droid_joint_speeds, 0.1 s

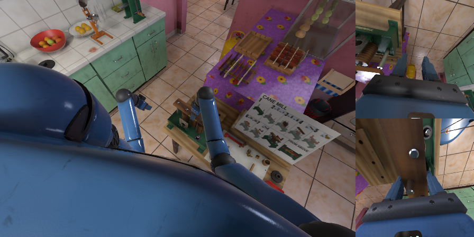R joints -35 24 84 4 -104 -39, 492 87 1013, 2 10 -99, -97 26 1, 58. L joints 40 -3 116 21 -97 -49, 421 395 1014, 41 -11 -90, 26 97 0, 41. Torso joints 825. Base. Camera 88 26 1731, 41 19 -89, 41 -91 0

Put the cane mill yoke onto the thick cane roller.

[0.00, -0.01, -0.05, 0.00, 0.06, -0.01, 0.53, 0.00, 0.00, 0.01, 0.00, 0.00, 0.00, 0.57, 0.000, 0.000, 0.000, 0.00]
